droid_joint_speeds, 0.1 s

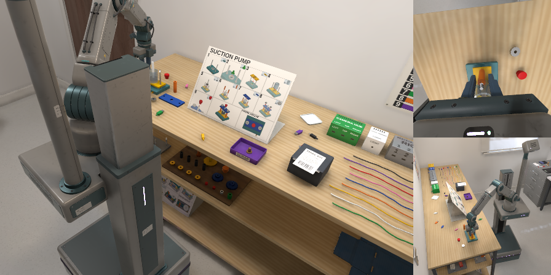R joints 55 42 -3 85 3 53 -65, 378 -487 88, 0 1 -100, 10 -99 -1, 28. Torso joints 503. Base. Camera -739 370 751, 49 -62 -62, -75 -66 7

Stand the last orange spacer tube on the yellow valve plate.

[0.00, -0.29, -0.01, -0.19, -0.02, 0.48, 0.02, 0.75, 0.000, 0.000, 0.000, 0.00]
